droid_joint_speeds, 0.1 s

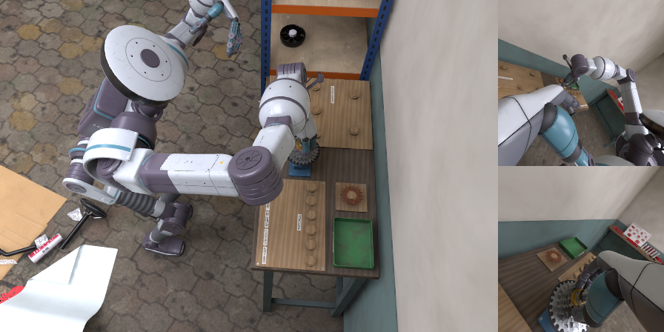R joints 154 14 -108 109 98 -106 156, 641 31 952, 1 0 -100, 37 -93 1, 35, tips 19 28 153, 34 80 154, 10 86 155. L joints 35 54 59 141 141 -87 73, 296 270 1151, -40 -86 -32, -92 35 20, 119, tips 21 14 152, 30 -130 154, 6 -130 154. Torso joints 275. Base. Camera 604 -826 2341, -9 47 -88, 99 14 -2

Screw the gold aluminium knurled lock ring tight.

[0.00, -0.01, 0.00, -0.01, 0.00, 0.00, 0.00, 0.83, 0.000, 0.013, -0.011, -0.002, -0.013, -0.008, 0.000, 0.000, 0.000, 0.00, -0.01, 0.01, -0.01, 0.00, -0.02, -0.01, 0.00, 0.000, 0.000, 0.000, 0.000, 0.000, 0.000, 0.000, 0.000, 0.000, 0.000, 0.000, 0.000, 0.00]
